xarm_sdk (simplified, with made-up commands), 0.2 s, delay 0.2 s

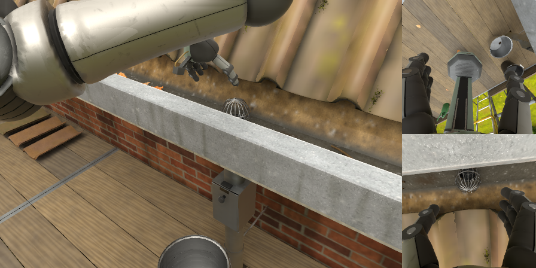R 498 -557 997, 33 -38 -87, 74 68 -2, 106, tips 0 -63 145, 23 61 147, 0 61 147, -23 61 147. L 559 -27 1086, 0 0 -100, 0 -100 0, 126, tips 0 76 145, 23 -74 147, 0 -74 147, -23 -74 147. Camera -295 -461 1352, 82 -4 -57, -9 -99 -6
right.set_servo_cartesian([498.0, -556.6, 997.0, -178.8, 29.9, 133.3])
right.set_gripper_position(713)
right.move_thumb(0.0, -62.5, 144.9)
right.move_index(23.0, 60.7, 146.9)
right.move_middle(0.0, 61.0, 147.2)
right.move_ring(-23.0, 61.1, 147.1)
left.set_servo_cartesian([559.3, -27.4, 1085.8, -179.9, 0.2, 0.0])
left.set_gripper_position(850)
left.move_thumb(0.0, 75.8, 144.9)
left.move_index(23.0, -74.1, 146.5)
left.move_middle(0.0, -74.1, 146.5)
left.move_ring(-23.0, -74.1, 146.5)

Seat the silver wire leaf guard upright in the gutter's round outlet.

right.set_servo_cartesian([490.4, -547.6, 1016.6, -178.6, 31.8, 132.9])
right.set_gripper_position(712)
right.move_thumb(0.0, -62.8, 145.0)
right.move_index(23.0, 61.0, 146.9)
right.move_middle(0.0, 61.8, 147.0)
right.move_ring(-23.0, 61.5, 147.0)
left.set_servo_cartesian([559.0, -27.5, 1086.3, -179.9, 0.1, 0.0])
